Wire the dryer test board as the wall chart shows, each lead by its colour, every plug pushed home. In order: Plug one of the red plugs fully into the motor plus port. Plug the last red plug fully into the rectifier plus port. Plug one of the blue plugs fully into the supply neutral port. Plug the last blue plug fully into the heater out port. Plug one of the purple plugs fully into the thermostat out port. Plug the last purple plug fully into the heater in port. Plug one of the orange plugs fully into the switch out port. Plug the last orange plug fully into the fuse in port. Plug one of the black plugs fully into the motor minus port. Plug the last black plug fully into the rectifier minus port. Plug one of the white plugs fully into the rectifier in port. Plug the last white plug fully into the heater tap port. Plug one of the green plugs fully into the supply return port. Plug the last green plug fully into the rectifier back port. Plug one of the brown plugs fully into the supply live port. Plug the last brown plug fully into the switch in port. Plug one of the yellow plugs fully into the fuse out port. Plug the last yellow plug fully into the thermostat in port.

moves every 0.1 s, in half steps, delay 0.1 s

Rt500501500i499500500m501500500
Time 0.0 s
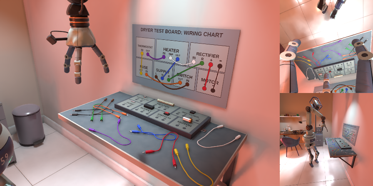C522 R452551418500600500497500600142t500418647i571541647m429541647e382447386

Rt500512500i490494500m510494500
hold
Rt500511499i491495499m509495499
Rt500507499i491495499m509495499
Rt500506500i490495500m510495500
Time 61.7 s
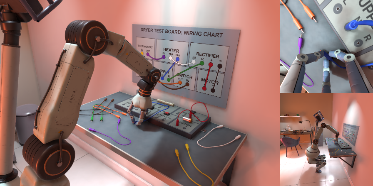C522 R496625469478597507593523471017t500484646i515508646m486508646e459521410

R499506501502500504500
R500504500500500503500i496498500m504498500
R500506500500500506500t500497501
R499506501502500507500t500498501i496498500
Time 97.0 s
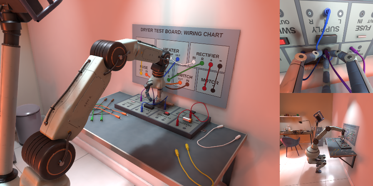C522 R520613508493598517469482593023t500479647i516510647m483509646e472539431

R499492501484502493500
R500496500490500496500
hold
hold
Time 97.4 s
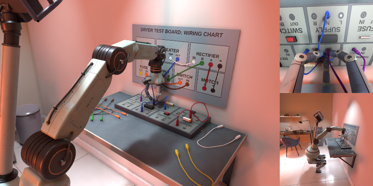C522 R520611508500600500469500595022t500481646i516510647m483509646e472544436

hold
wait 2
R500502503t500505500i495497500m504498500
R499502504
R499502504m504498500
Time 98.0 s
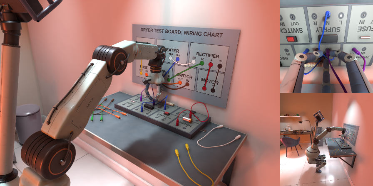C522 R520611508500600500469500595021t500482646i515509647m484509646e472544437

Rt500505500i495497499m504498500
Rt500505500m504498500
R501502499t500501500i498498499m501499500
R501506499t500507496i489493494m510494494
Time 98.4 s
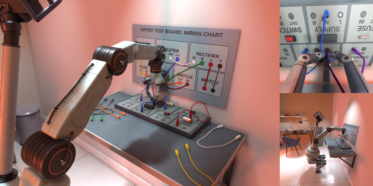C522 R520611509500600500469501595010t500487647i511507647m488507647e472544437

R500510500t500514492i481489488m519489488
R500514500t500517490i478487484m522488484
R500518500m520489486
R501524501t500517490i478488483m522488484
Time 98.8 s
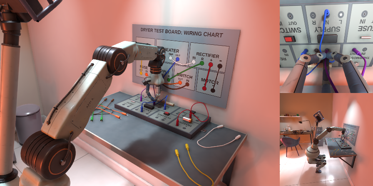C522 R520612509500600500469500595001t500491645i506503645m492504645e472544437

R501528501i478488484
R503524500
hold
R503526500
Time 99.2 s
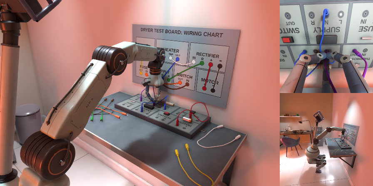C522 R520614509501600501469500595000t500492645i506503644m492504644e472544437

R504524498
R504512498t500510494i485492490m515492490
R503500500t500499499i498500498m502499498
R503496500t500491502i508505502m493504502
R503496500t500489502i510506502m491505502
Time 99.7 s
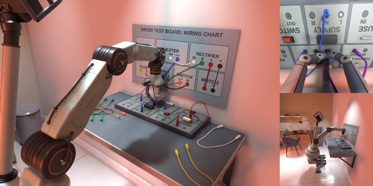C522 R520613509500600500469500595001t500491645i507503645m492504645e472544437

R503494500t500490502i510507502m491506502
R500494500t500496501i505504501m495503501
Ri502501500m499501500
Rt500501500i500499500
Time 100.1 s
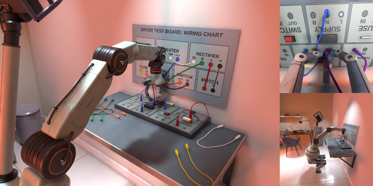C522 R520612509500600500469500595023t500480647i517510647m483510647e472544437

hold
hold
R500496500
R500488500
R500472500
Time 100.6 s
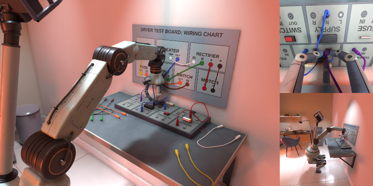C522 R520612509500600500469500595022t500481647i517509647m483510646e472544437

R496452499500498500500
R476436491499494499500
R451432479497488497500
R426454468493480496500
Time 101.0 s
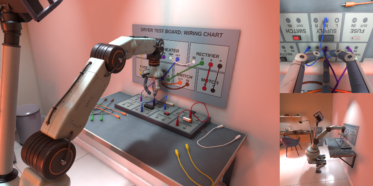C522 R517600507501600499466501594022t500481647i517509647m483510646e470542436

R404482462490476496500
R394498458490474496500
R390504454491474495500
R390512454491474495500m502499500
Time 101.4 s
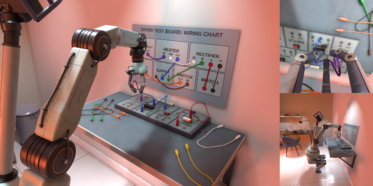C522 R499597500505600494451508587022t500481647i517509647m483510647e458528425

R390522456490472496500m501500500
R403544460490472496500
R423562465490476496500
R451560476493484499500m506499498
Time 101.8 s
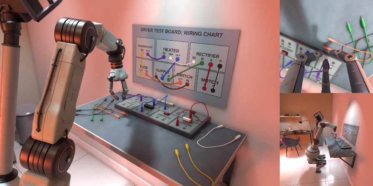C522 R474604489513599489433517573028t500481647i517509647m474511649e449520415

R476552485496492502500m516498496
R491536492m525499494
R494520495m530499492
Rm534499491
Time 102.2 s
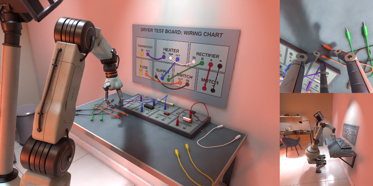C522 R470614487514598488430519569035t500481647i517509647m462509650e448520415

R494504495m538499489
Rm541499487
Rm544499485
Rt500501500i499500500m532502491
R494508492t500504499i495497498m525500493
R494518489t500501500i499500500m517502496
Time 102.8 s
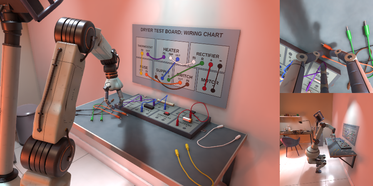C522 R470614488514598488430518569033t500482647i516509647m465509650e448520415

R495530487494498503500t500503498i496498498m523499494
R497538486493496504500t500505498i493497497m529496492
R498538487t500507496i491495495m535494490
R497532489t500506498
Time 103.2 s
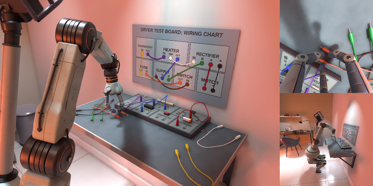C522 R470619486514598487429519568032t500485645i512507645m457509650e449521416

R494528489t500503499m537496491
R494526489494500503500i499499500
R495526487
R497526489
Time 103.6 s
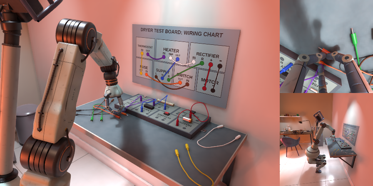C522 R471623486515598489428519567025t500490643i506504641m455505649e449521417

R498524487490502505500
R498522484487502505500
R500522483486504503500
R500522483484504502500
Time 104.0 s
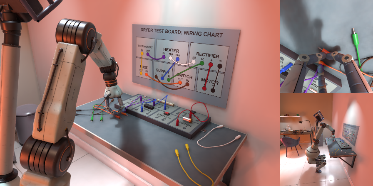C522 R471623486517598489428520566026t500490643i506504642m454504648e449521417

R498522484484504502500
R500522486486504503500
hold
R498522484487504505500t500498503i504502504m519511498
